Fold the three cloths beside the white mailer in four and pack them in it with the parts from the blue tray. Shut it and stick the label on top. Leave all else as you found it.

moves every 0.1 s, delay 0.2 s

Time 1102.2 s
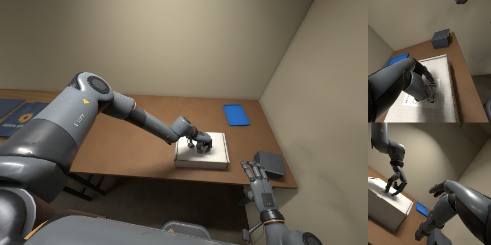C549 R561637298498571570499430571096t517487622i529606623m506607625r482607621e570587165 L526659342507598481407500463005t517469624i525438625m506456575r487460567e437554321 E509549

hold
L500501500
L500502500
L500504500
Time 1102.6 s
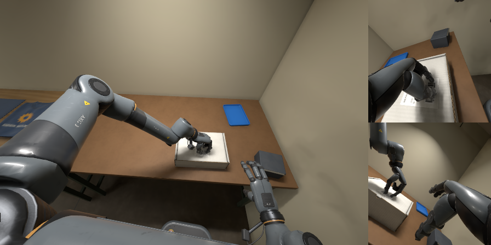C549 R561638298498571570499430571096t517487622i529606623m506607625r482607621e570587165 L526660342507598481407500463005t517469624i525438625m506456575r487460567e437554321 E509549

L500505500
Lt500500499
hold
hold
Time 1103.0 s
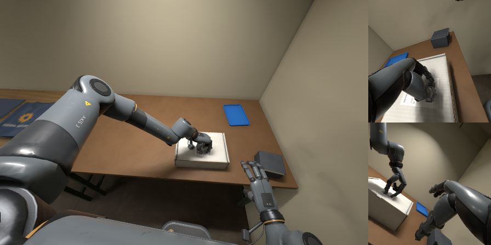C549 R561638298498571570499430571096t517487622i529606623m506607625r482607621e570588165 L526660342507598481407499463006t517470623i525438625m506456575r487460567e438555322 E509549

Lt500499500
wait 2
L500503500
L500501500
hold
L500501500
L500501501
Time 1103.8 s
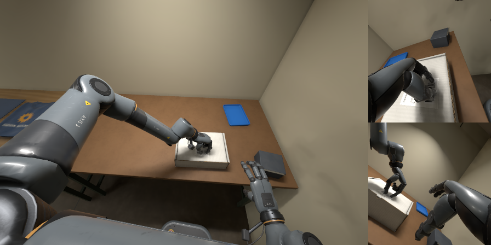C549 R561638298498571570499430571096t517487622i529606623m506607625r482607621e570587165 L526660342507598481407499463006t517470623i525438625m506456575r487460567e437554321 E509549

L500500503
L500501506
L501501508
L500501508
L500501509
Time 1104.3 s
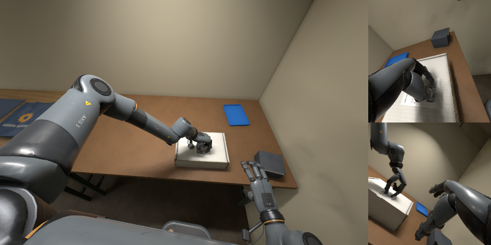C549 R561637298498571570499430571096t517487622i529606623m506607625r482607621e570587165 L526660344507598481407499463005t518469623i525438625m506456575r487460567e438554321 E509549

L500501509t499500500
L501501509
L500501509t498500500
L500501509
